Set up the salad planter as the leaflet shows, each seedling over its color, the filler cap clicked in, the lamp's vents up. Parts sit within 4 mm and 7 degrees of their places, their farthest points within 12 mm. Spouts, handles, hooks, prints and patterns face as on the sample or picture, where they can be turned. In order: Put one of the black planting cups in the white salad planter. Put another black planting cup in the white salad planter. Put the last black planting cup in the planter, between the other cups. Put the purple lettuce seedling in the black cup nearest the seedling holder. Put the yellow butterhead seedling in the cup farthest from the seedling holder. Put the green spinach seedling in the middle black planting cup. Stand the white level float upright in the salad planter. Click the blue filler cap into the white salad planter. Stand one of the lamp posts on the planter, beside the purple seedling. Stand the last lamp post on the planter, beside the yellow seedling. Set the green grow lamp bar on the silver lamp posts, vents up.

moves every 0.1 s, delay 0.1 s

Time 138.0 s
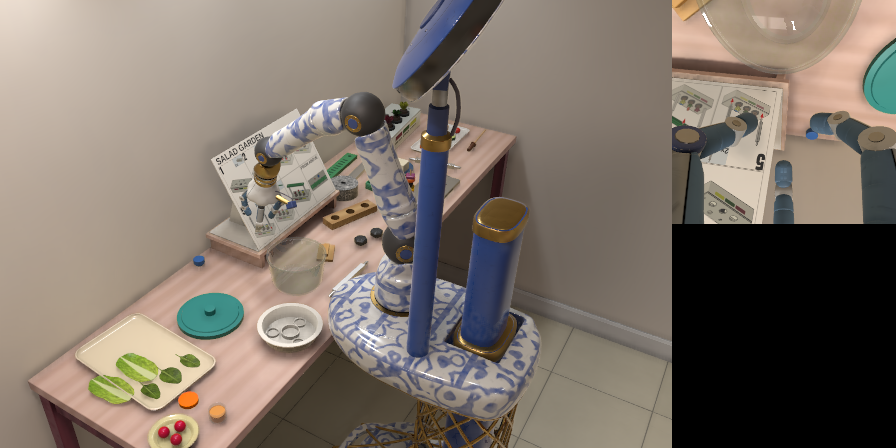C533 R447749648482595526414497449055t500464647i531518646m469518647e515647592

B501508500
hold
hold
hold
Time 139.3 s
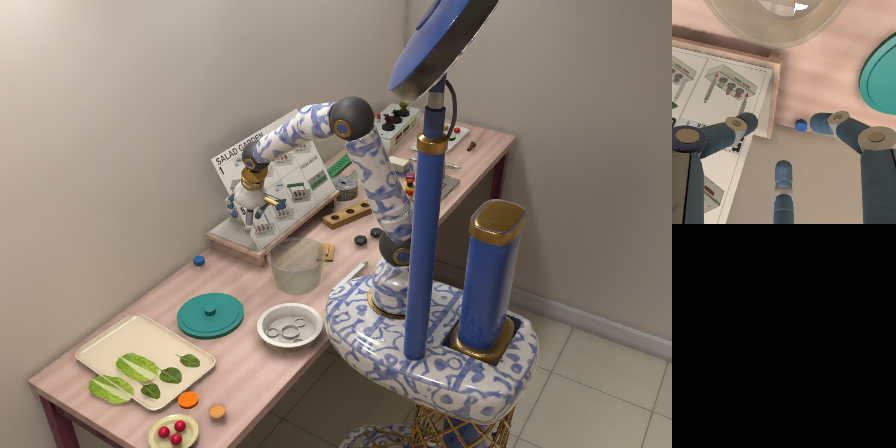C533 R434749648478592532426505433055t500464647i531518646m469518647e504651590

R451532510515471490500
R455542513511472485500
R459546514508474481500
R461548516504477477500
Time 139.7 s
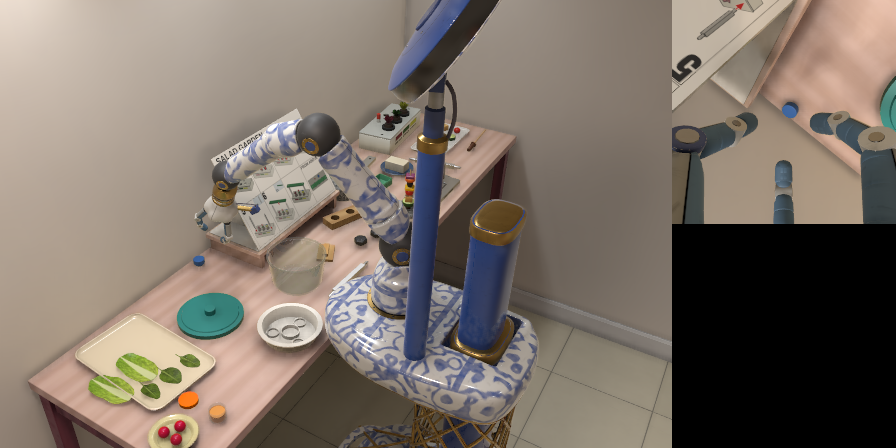C533 R414763652480590539461529413055t500464647i531518646m469518647e483665595

R464546515502480476500
R471537513500485480500
R479526509499490486500
R489513504499494493500
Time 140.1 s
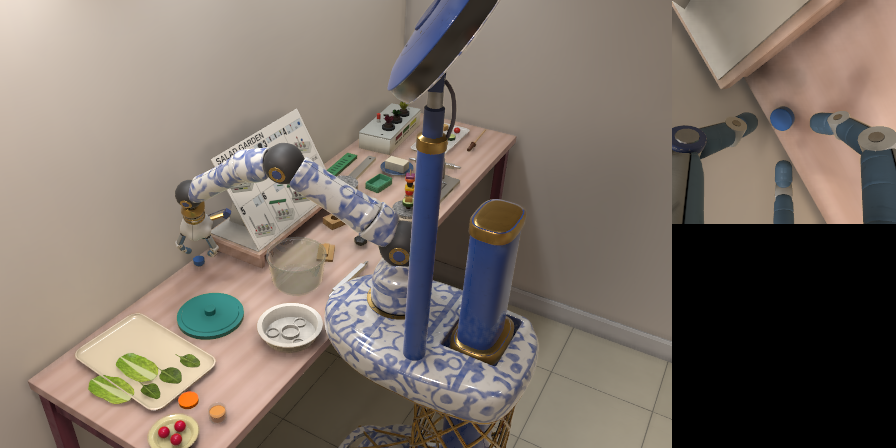C533 R400780657498593538495538408055t500464647i531518646m469518647e467689604

hold
R500500500
hold
R500500502
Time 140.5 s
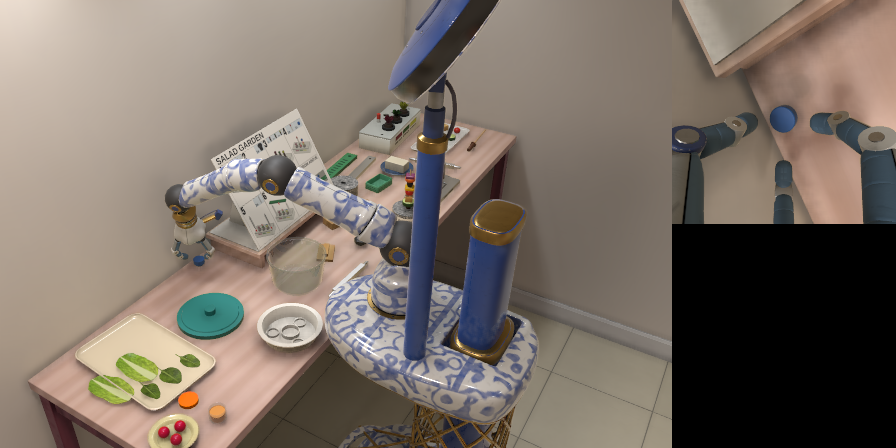C533 R399782658501593537499537407055t500464647i531518646m469518647e466691605

R500503507
R499508514
R499515517
R499519516
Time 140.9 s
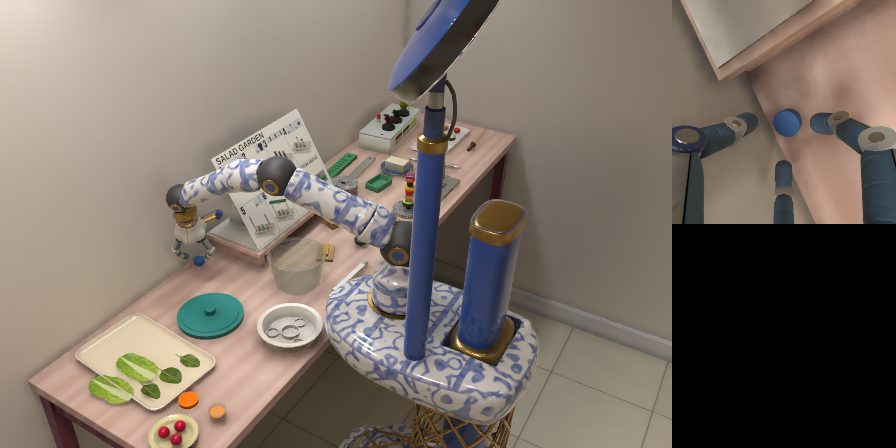C533 R398784662501593537499537407055t500464647i531518646m469518647e466695608

R499518511
R500516506
R500510502
hold
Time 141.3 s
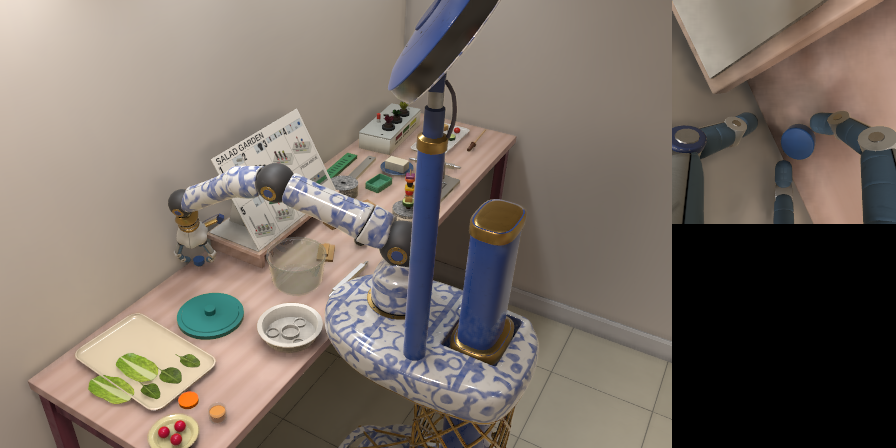C533 R398792666501593537499537407055t500464647i531518646m469518647e464700610

hold
hold
Rt500505500i496497500m505497500
Rt500511500i491495500m510495500
Rt500503499i497498499m504498499
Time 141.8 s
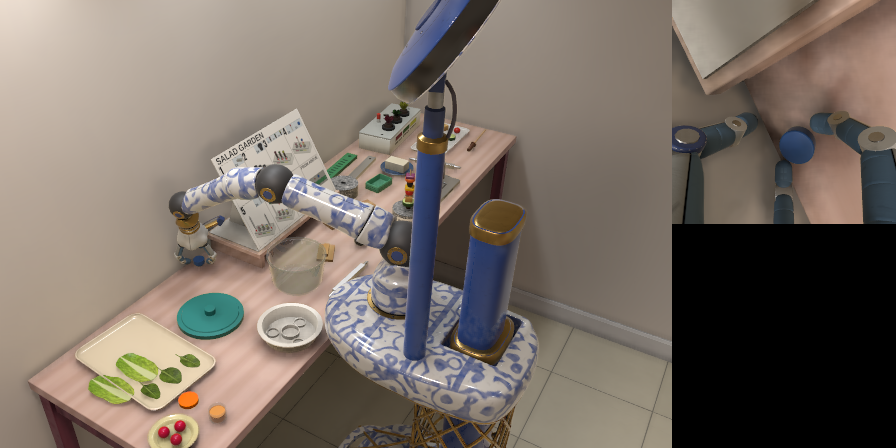C533 R398792666500593537499537407051t500466647i529517646m471517647e464700610

Rt500506498i492495498m509495497
Rt500503500i498499500m503498500
Rt500503501i498499501
Rt500502501i503502501m497502501
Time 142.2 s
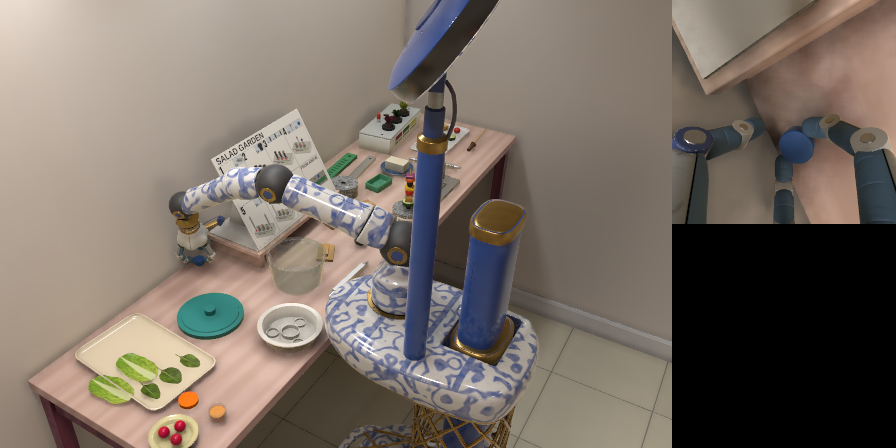C533 R398792666500593537499537407037t500474646i524513646m477513646e464700610

Rt500500499i498499499m503499499
Rt500504498i492496497m508496497
Rt500510496i485492494m515492494
hold
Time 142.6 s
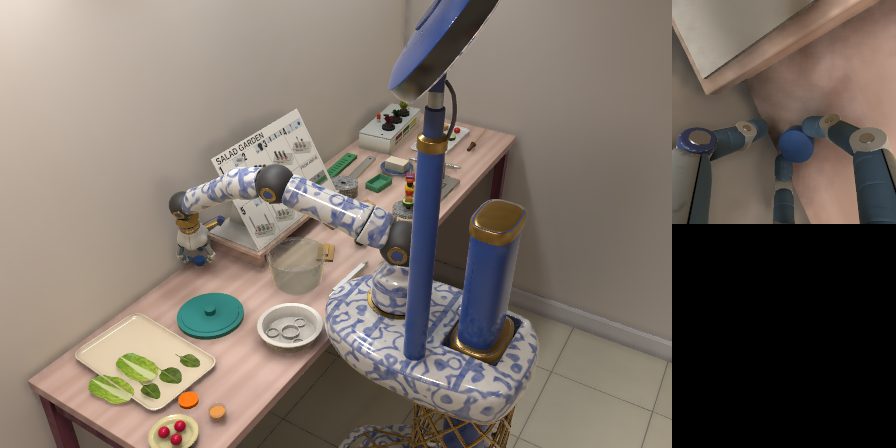C533 R398792666500593537499537407034t500476645i523512645m478511646e464700610

hold
Rt500502500
Rt500499501i489498497m511498496
Rt500492504i499504502m500504502
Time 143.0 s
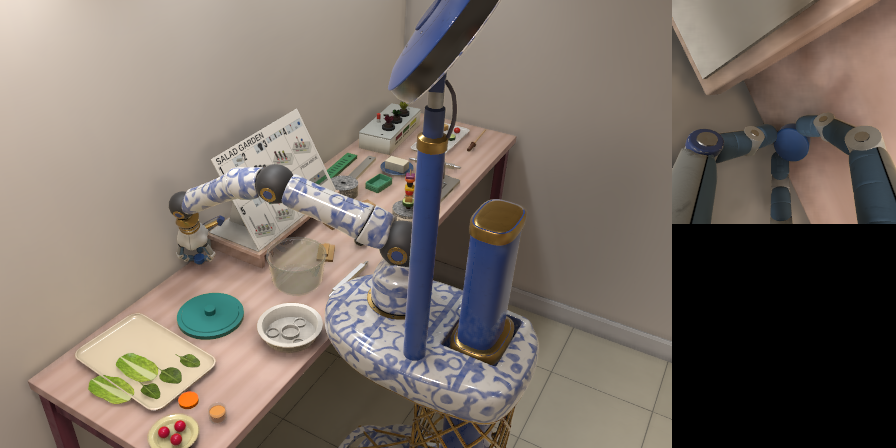C533 R398792666500593537499537407025t500484643i522508645m479508645e464700610

Rm500505502
Ri498505502m500506502
Ri497503500m502504500
Ri496502500m502503500
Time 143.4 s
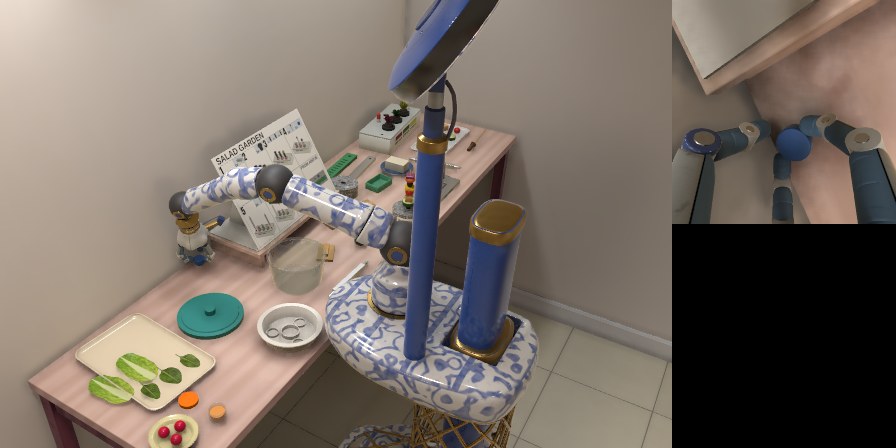C533 R398792666500593537499537407034t500477646i523512647m477512647e464700610

Rt500499500
Ri496501499m503501499
R500500500
R501493498
R503484494i496500499m504501499
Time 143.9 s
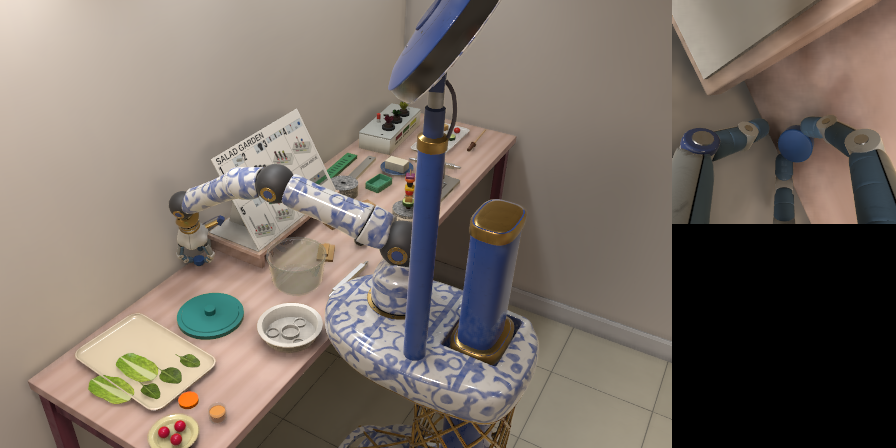C533 R398792666501593537499537407035t500476646i522514647m477514647e465699610

R506476488m504500499
R508473481i495499498m505499499e507472483
R513469478501500501500
R519465479501500503500i495498498m505498498
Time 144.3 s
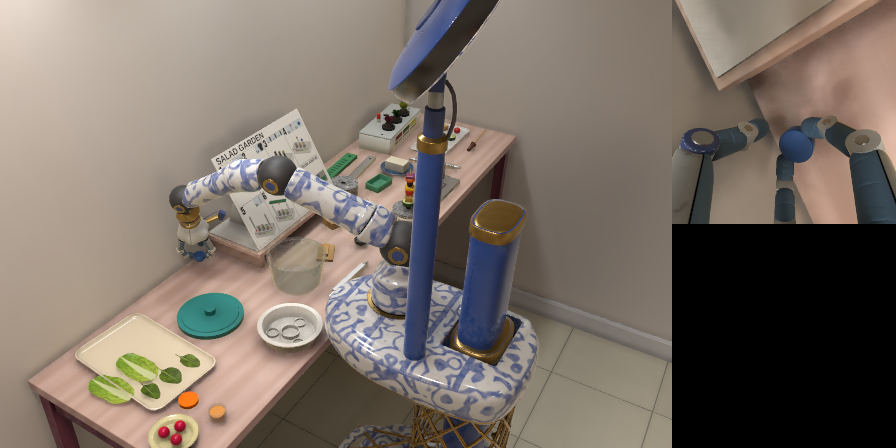C533 R401782660500593538499538407036t500476646i522514647m477515647e468687603

R527458481501499505500i495498498m506497498
R532453481502498506500
R535450480502498507500
R535450481502498507500i494499498m507498498
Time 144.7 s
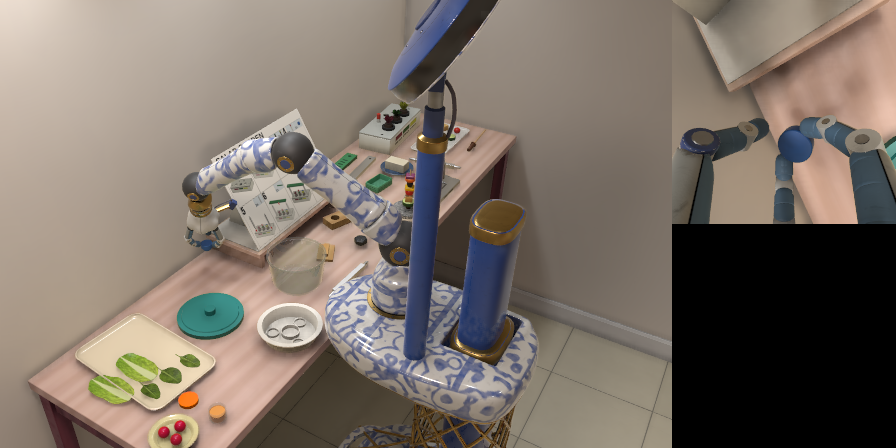C533 R412764652491591540498540408034t500476646i522513647m477513647e484665595

R538453491503497507500m507498498
R542459504503497508500
R543472522501496506500m507498498
R541486539498495502500i494499498
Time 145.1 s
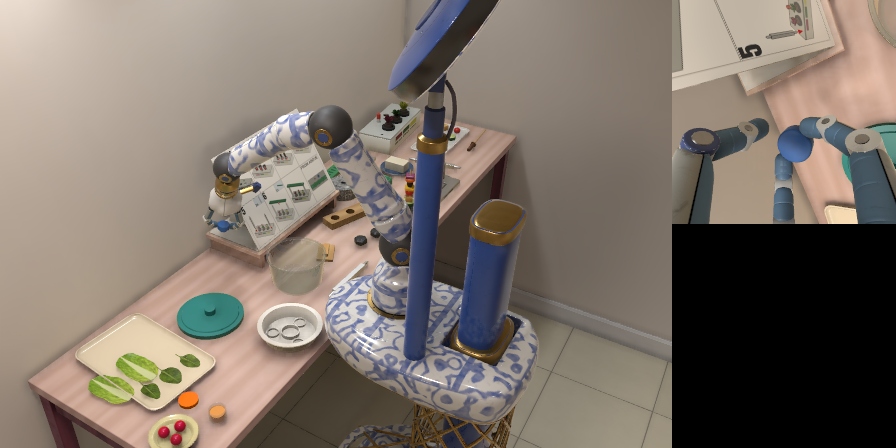C533 R428746650479588543497543410034t500476646i522512647m478512647e506650592

R540496546496496499500m508498498
R543499543495497496500i493498498
R540499532495498496500
R531499522496498497500
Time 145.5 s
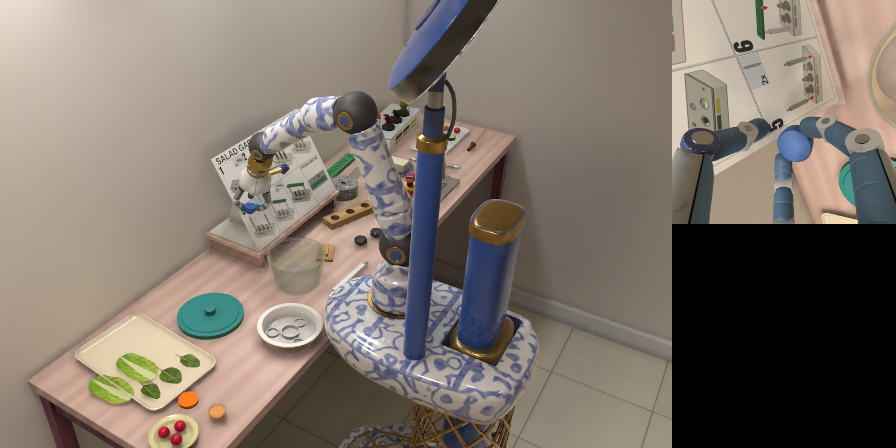C533 R445744667478590537503538408034t500476646i522512647m478512647e514648600

R518500512497498498500i492499498
Rm508499497
R501500501500500500500
Ri491499498
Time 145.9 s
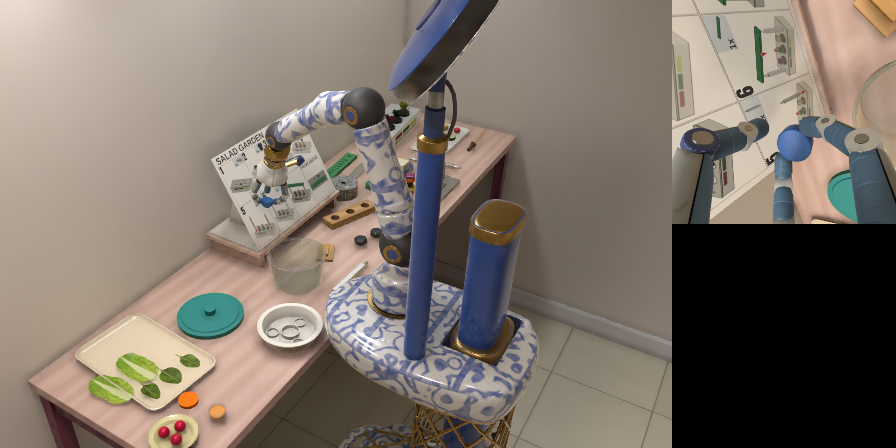C533 R452744671479592533506535406034t500476646i523512647m478512647e516647601

R500499500m508499497
Ri491500497
Ri490500497
B500498500
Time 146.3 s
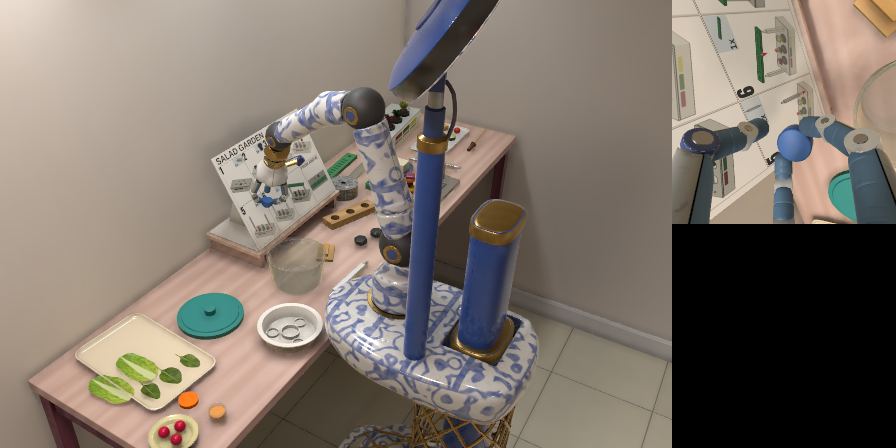C533 R452744671479592533505535407033t500476646i522512647m478512647e516647601

Rm509499497 B500496500
B499495500
B499494500
Ri490499497 B499493500
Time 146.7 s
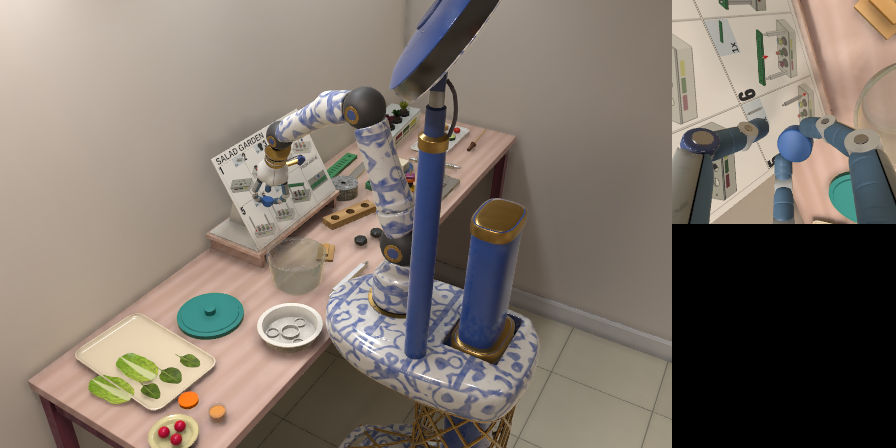C533 R453744673479592533505535406034t500476646i522512647m478512647e517647603

Rm510499497 B499491500
B498490500
Ri490499496 B498490500
B499490500
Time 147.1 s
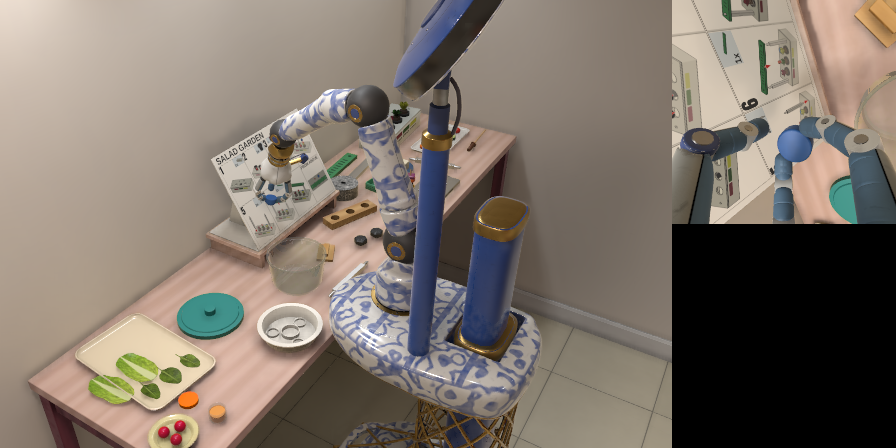C533 R455744675479592533505535407034t500476646i522512647m478512647e520647606

B499489499
Rm511499497 B499489500
Ri489499497 B498490500
B499491500
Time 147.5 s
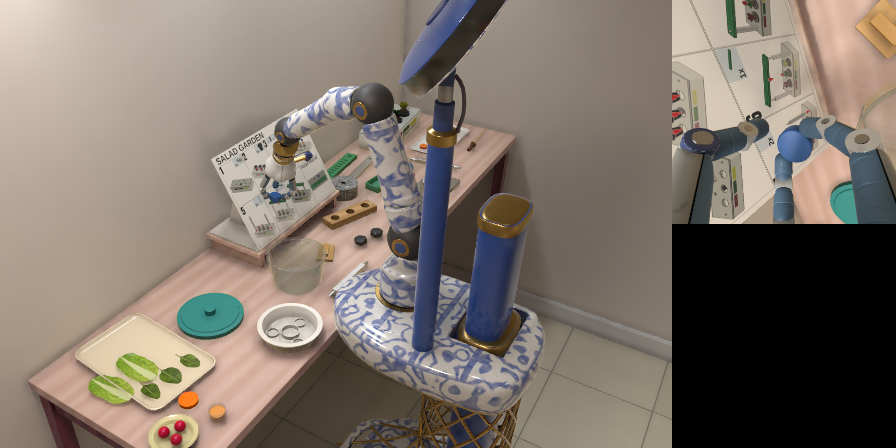C533 R458744679479592533505535406034t500476646i522512646m478512647e523647609

B499491499
B499492500
B499494500
B499496500
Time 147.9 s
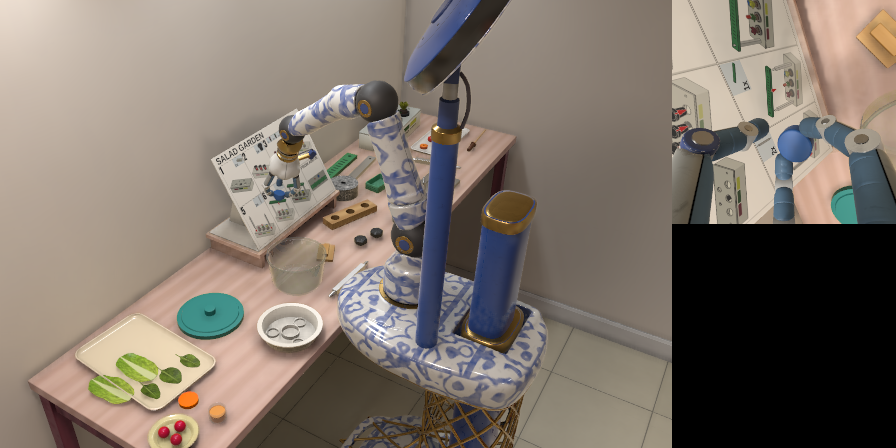C533 R460744682479592533505535406034t500476646i522512647m478513647e525647612

Rm512498496 B500497500
Ri488499496
R500500500 B500497500
B499493500
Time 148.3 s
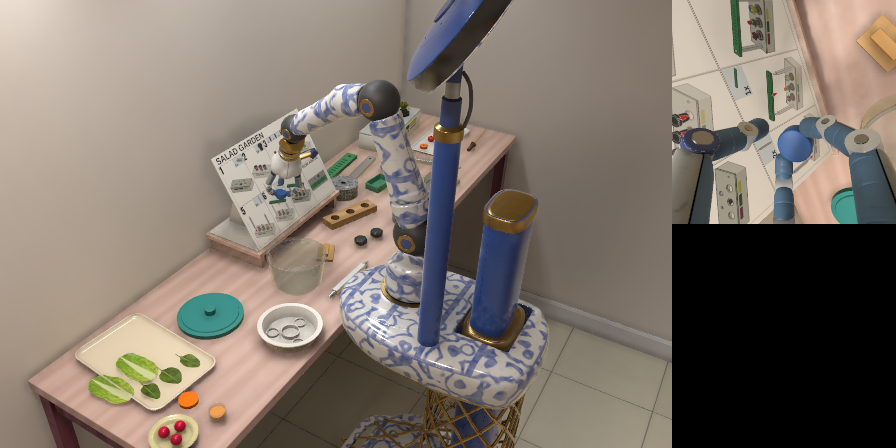C533 R461744683479592533505535406034t500476646i522512647m478513647e526647613

B498486500
B497479500
B496473499
B495467499
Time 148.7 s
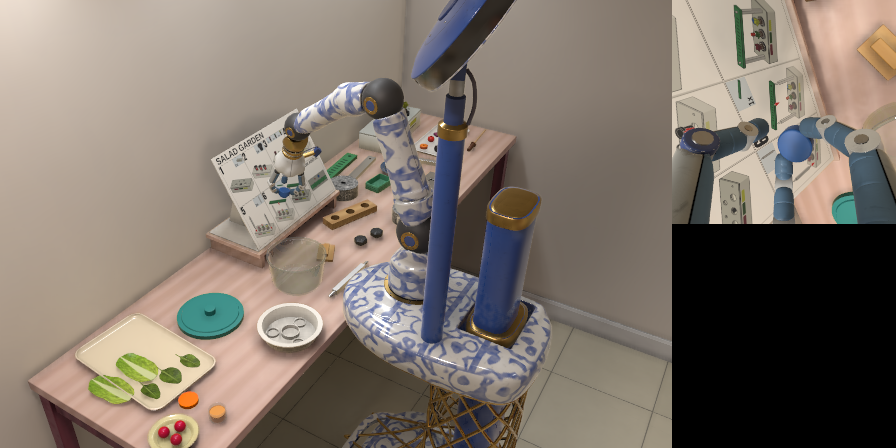C533 R465744687479592534505535407034t500476646i522513647m478513647e531647619

Rm513498496 B494461499
B494456500
Ri487498496 B494452500
B493449499
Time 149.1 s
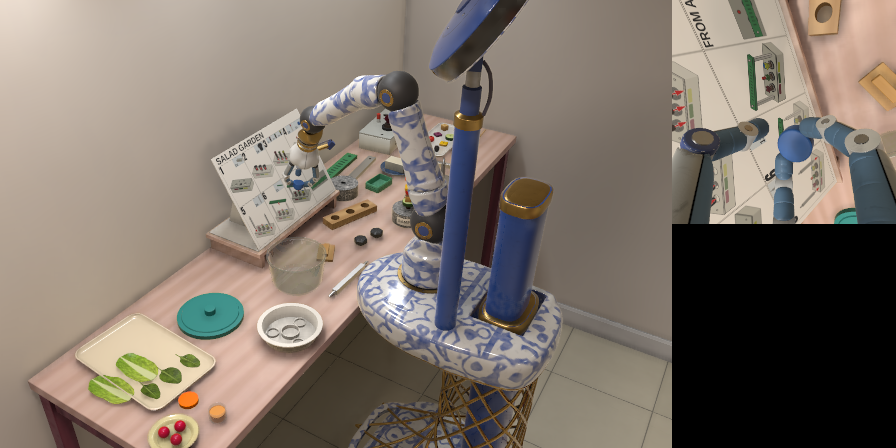C533 R476744700479592534505535407034t500476646i522512647m478512647e542647632

B493446499
Ri487498495m513497495 B492444499
B492443499
B492443499
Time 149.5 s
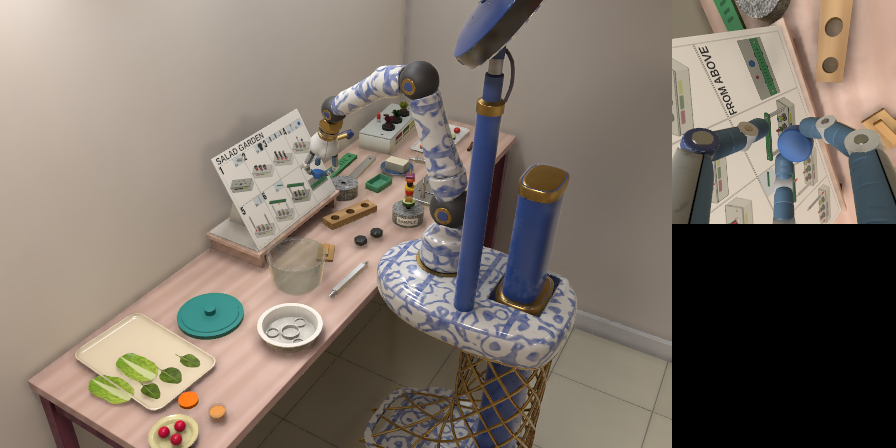C533 R491744718479592534505535406033t500476646i522512647m478512647e557647650

B493444499
B493445500
Rm514498495 B493447499
Ri487498495 B493450499
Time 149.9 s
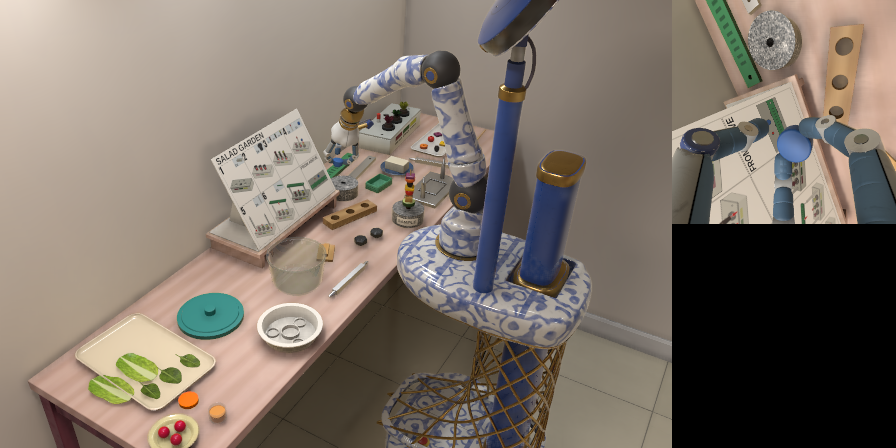C533 R507744736479592534504535406033t500476646i522512647m478512647e572647668

B493454499
B494458500
B495463500
B496469500
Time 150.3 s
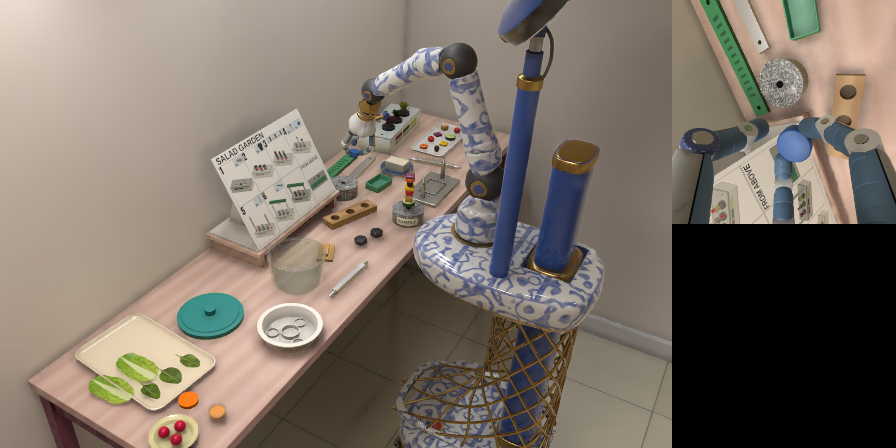C533 R519744751479592534504535406033t500476646i522512646m478512647e584647681

Ri486499495 B497475499
B498482499
Rm515499495 B498489500
B499495500
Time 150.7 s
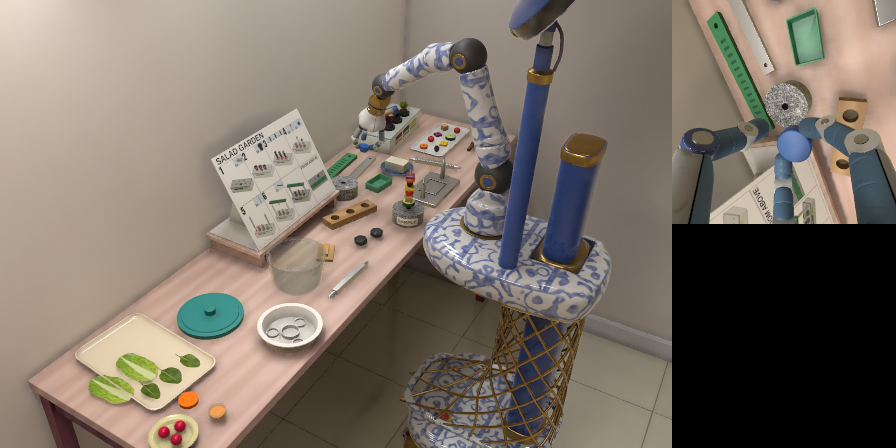C533 R526744758480592534504535406033t500476646i521512646m478512647e590647688

B501495500
B503489500
B504479500
B506470500
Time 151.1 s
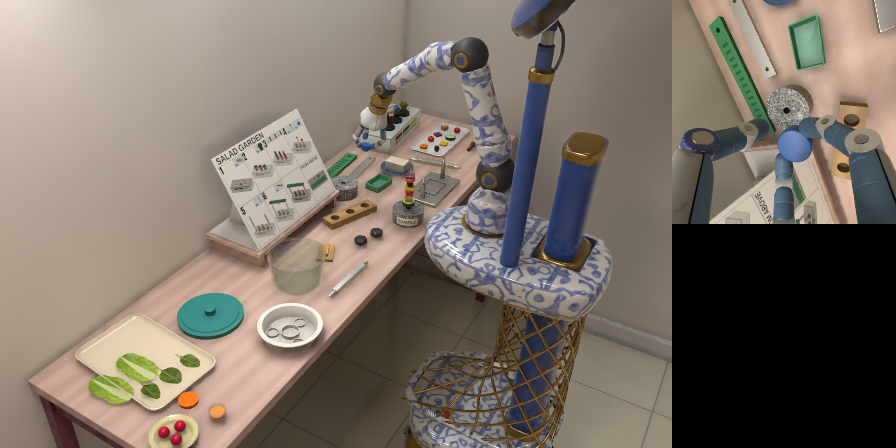C533 R527744761480592534504535407033t500476646i522512647m478512647e591647692

B507463500
Rm515498494 B509456500
B510450500
B512444500
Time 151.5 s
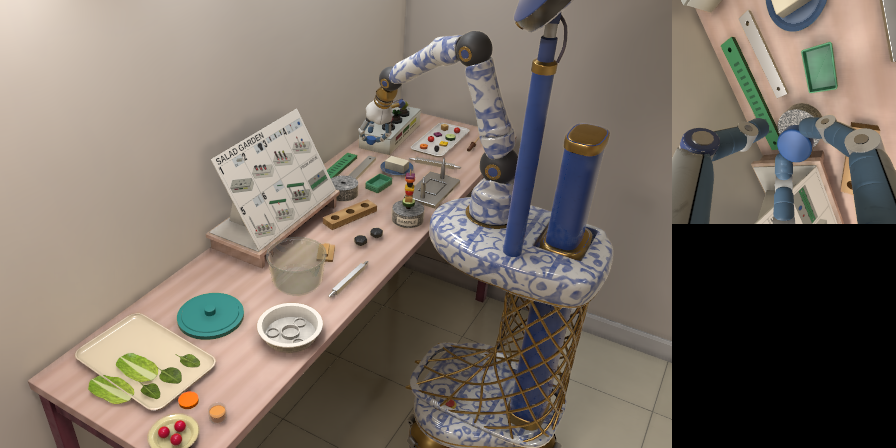C533 R533744776480592534504535407033t500476646i522512647m478512647e598647709

B512439499
Ri485499495 B513435499
B513432500
B514431500
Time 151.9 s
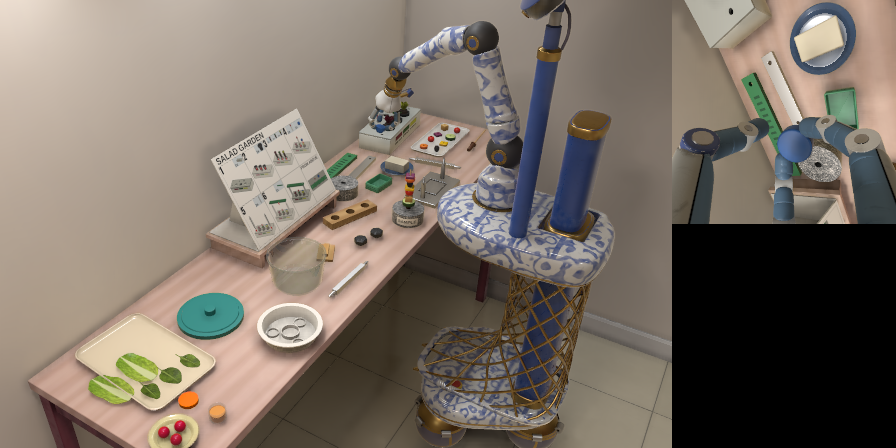C533 R543744801480592534504535406033t500476646i522512647m479512646e608647734

B514430500
B514431500
Ri484499495m515498495 B514433500
B513437499
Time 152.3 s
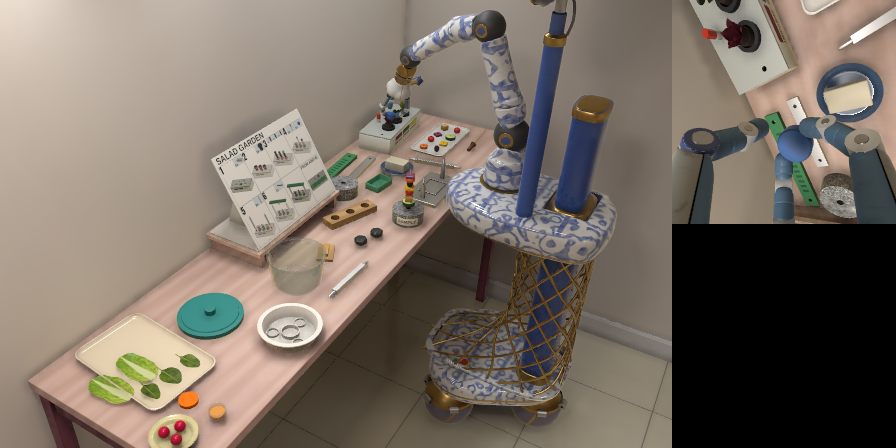C533 R554744829480592534504535406033t500476646i522512647m479512646e619647761

B512440499
B511445500
B510451500
Ri484498495 B509458500
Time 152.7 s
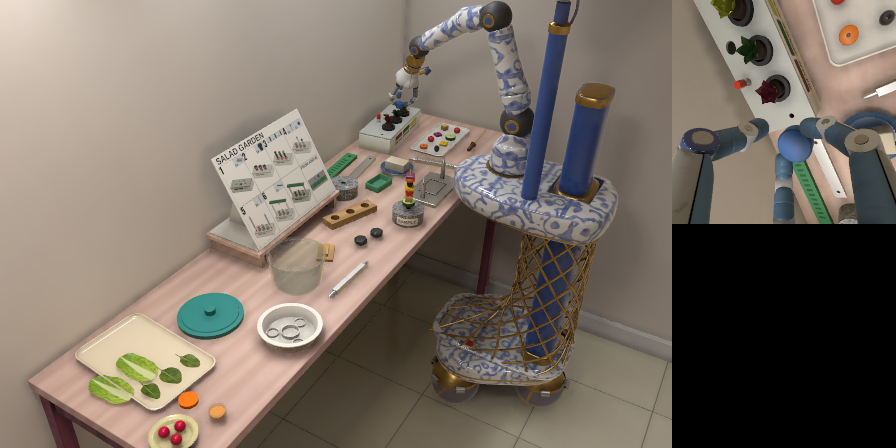C533 R563744852480592534504535406033t500476646i522513647m478512647e627647783

B507466500
Rm516498494 B505473500
Ri484498494 B504482500
B502490500
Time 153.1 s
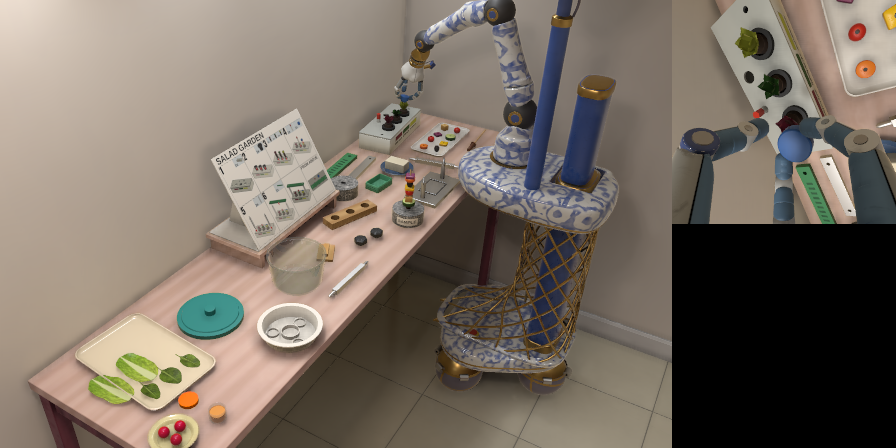C533 R568744865480592534504535406033t500476646i522513647m478512647e632647794

hold
hold
hold
hold
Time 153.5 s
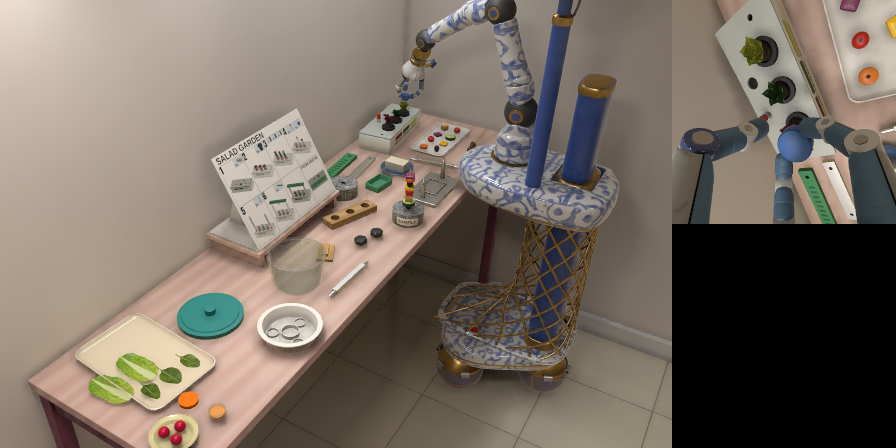C533 R569744866480592534504535406033t500476646i522513647m478512647e632647795

hold
Ri484497493
hold
hold
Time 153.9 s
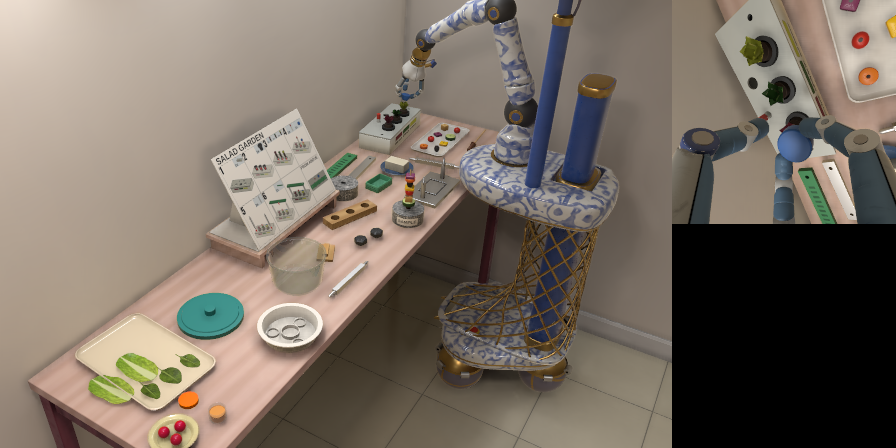C533 R569744866480592534504535406033t500476646i521512647m478512647e632647795

Ri484498494m517498494
R499501502
R494504511502500499500
R488509522504500498500
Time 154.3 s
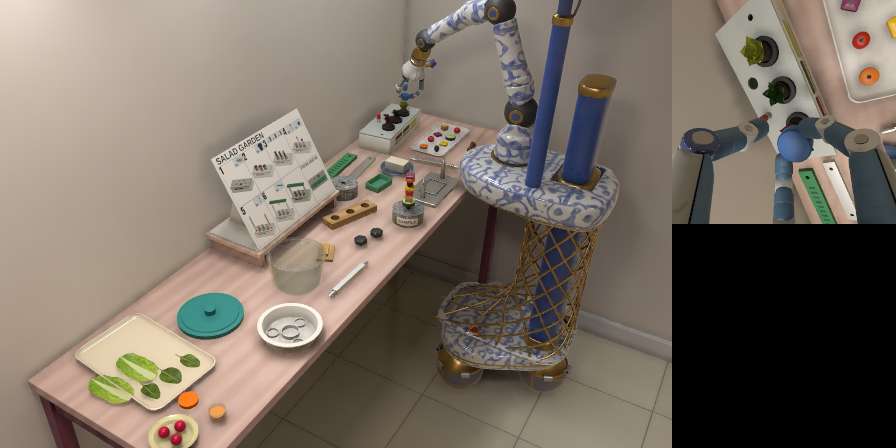C533 R568745868480592535504536407033t500476646i521512646m478512647e631648796

R481516536505500495500i483498494
R476520547505500494500
R473522553504500492500
R474521551502501492500
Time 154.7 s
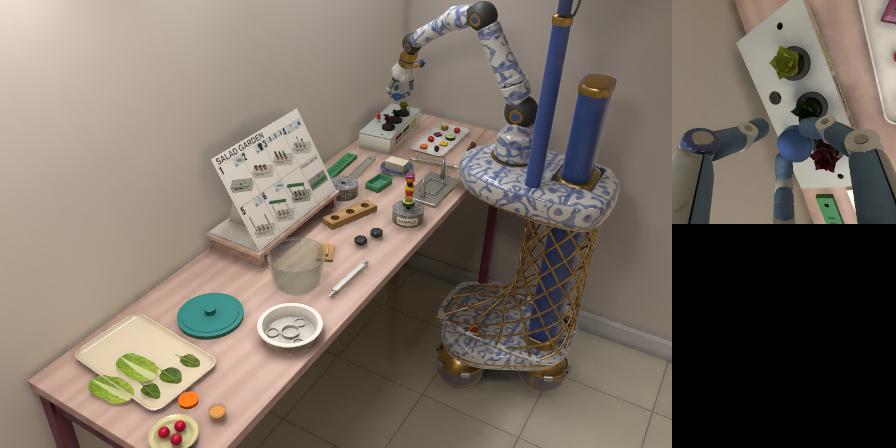C533 R559752885488591540507541409033t500476646i521512646m478512647e616659807

R480516541501501493500
R486511529501500495500
R493505514
R497502505
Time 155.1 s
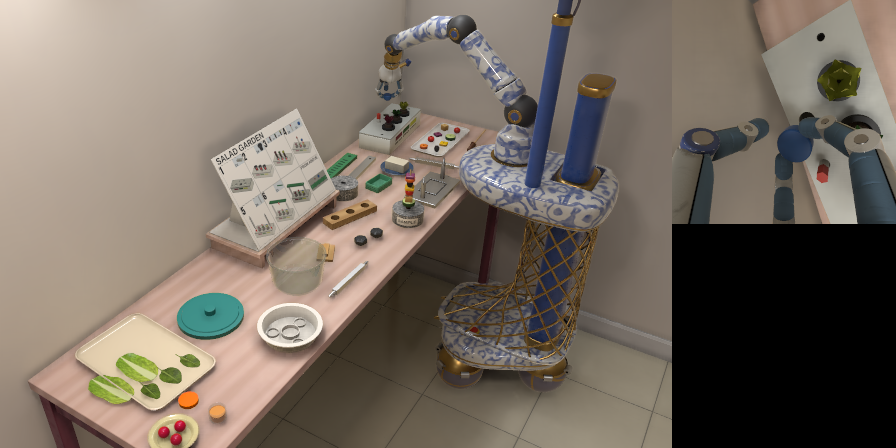C533 R553758898496592540510540409033t500476646i521512646m478512647e606671817

hold
Rm518498494
R500501500500500500500
R500509500499500500500
R500517500498500500500
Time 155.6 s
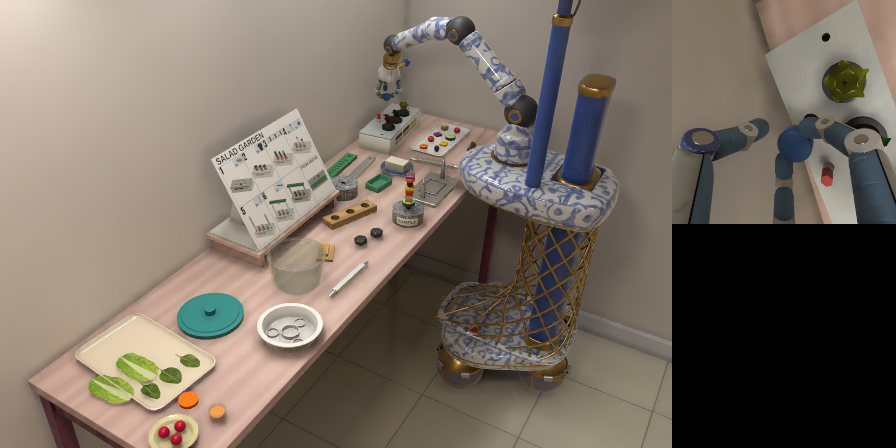C533 R552758898496591540510541409033t500476646i521512647m478513647e606671817

R500524500497500499500i483499494m518497493
R500527500
R500525501498500500500
R501520501498500500500
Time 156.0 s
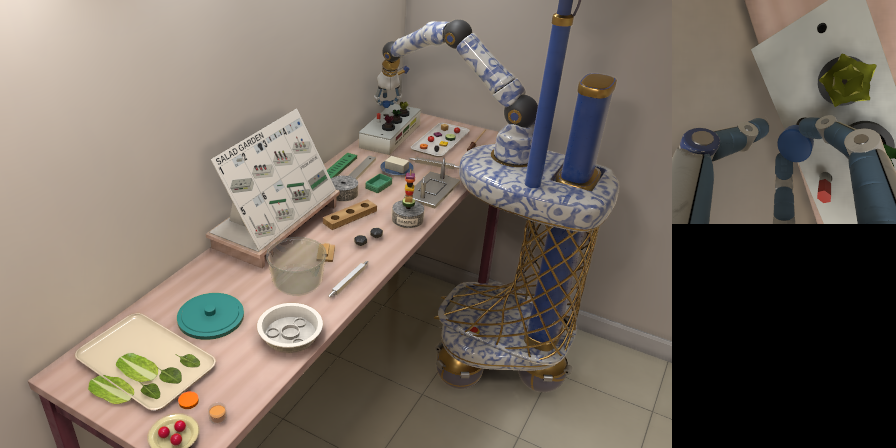C533 R552768898497593537511537408033t500476646i521512647m478513647e604676821

R501510500
hold
hold
R500500500i482498494
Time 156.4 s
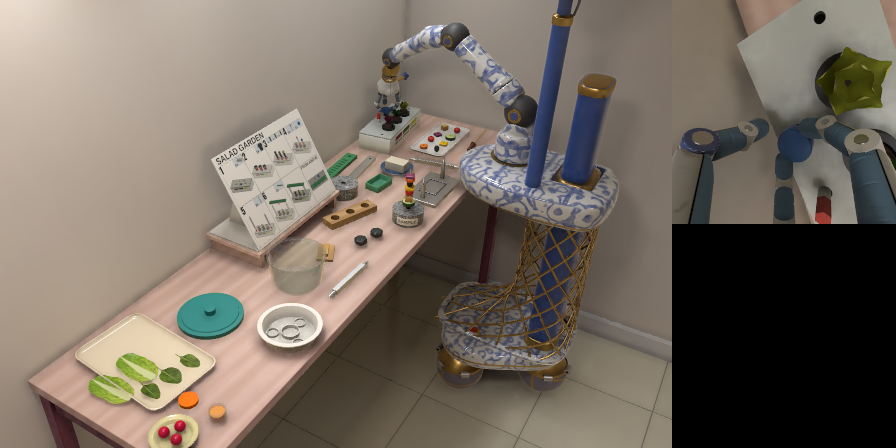C533 R553772898497593536511536407033t500476646i521512647m478513647e603677821

hold
hold
R500503500m518497492
R500507500
